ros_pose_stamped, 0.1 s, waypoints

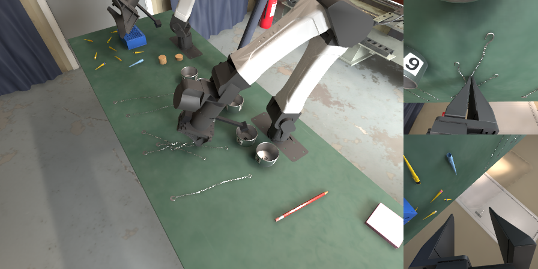R 298 -345 111, 79 46 -41, -16 80 58, 75. L 295 202 14, 36 -25 -90, 57 82 0, 3. Camera 504 553 593, -32 -52 -79, -85 53 0
right_pose: {position: {x: 0.2977, y: -0.3451, z: 0.1106}, orientation: {x: 0.066, y: 0.838, z: 0.308, w: 0.445}}
right_gripper: {position: 0.0750}
left_pose: {position: {x: 0.2952, y: 0.2019, z: 0.0136}, orientation: {x: 0.291, y: 0.931, z: -0.067, w: 0.212}}
left_gripper: {position: 0.0030}

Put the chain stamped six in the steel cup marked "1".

left_pose: {position: {x: 0.2976, y: 0.2009, z: 0.0398}, orientation: {x: 0.290, y: 0.931, z: -0.066, w: 0.211}}
left_gripper: {position: 0.0000}
